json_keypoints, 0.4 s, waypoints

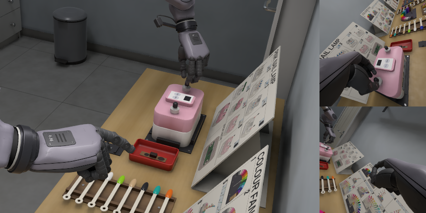R 329 -200 292, 35 33 -88, 64 60 48, 0, tips 32 78 95, 26 110 122, 5 41 64, -11 37 59, -27 36 54. L 321 462 147, 0 0 -100, -71 70 0, 20, tips 14 -29 124, 22 -64 125, 5 -64 125, -11 -40 66, -27 -37 59. Base. Camera 539 -686 759, -21 82 -53, 95 30 10
{"right": {"points": [286.6, -239.3, 397.6, 322.7, -206.0, 287.7, 335.5, -194.0, 297.3], "thumb": [32.5, 77.8, 94.8], "index": [26.4, 110.1, 121.8], "middle": [5.0, 40.5, 63.8], "ring": [-11.2, 37.4, 58.6], "little": [-26.8, 36.0, 54.3]}, "left": {"points": [321.1, 461.8, 267.1, 307.3, 476.0, 147.1, 335.7, 448.2, 147.1], "thumb": [14.4, -29.4, 124.2], "index": [22.0, -64.1, 125.0], "middle": [5.0, -64.2, 125.1], "ring": [-11.3, -40.3, 65.6], "little": [-27.0, -37.3, 59.1]}, "base": [0.0, 0.0, 0.000]}

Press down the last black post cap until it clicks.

{"right": {"points": [286.7, -239.5, 397.7, 322.8, -206.1, 287.7, 335.6, -194.2, 297.4], "thumb": [32.4, 78.6, 94.7], "index": [26.7, 110.2, 121.7], "middle": [5.0, 40.5, 63.7], "ring": [-11.1, 37.2, 58.4], "little": [-26.7, 36.0, 54.2]}, "left": {"points": [322.1, 462.2, 268.5, 311.2, 473.5, 148.5, 333.8, 451.3, 148.6], "thumb": [15.4, -34.4, 124.2], "index": [22.0, -60.1, 125.0], "middle": [5.0, -59.2, 125.1], "ring": [-11.6, -40.6, 65.4], "little": [-27.3, -37.2, 59.2]}, "base": [0.0, 0.1, 0.000]}
